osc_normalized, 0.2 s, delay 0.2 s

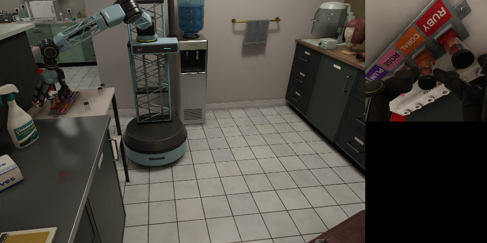R 669 -526 933, -12 -19 -97, 70 -71 6, 18, tips 0 -22 174, 30 95 176, 0 19 176, -30 94 176. Base. Camera 2019 53 1486, -86 9 -50, 12 99 -2

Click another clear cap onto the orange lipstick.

[-0.002, -0.001, 0.027, 0.000, 0.000, 0.000, 0.74, 0.000, 0.000, 0.000, 0.000, 0.000, 0.000, 0.000, 0.008, 0.001, 0.000, 0.000, 0.000, 0.000, 0.000, 0.000]
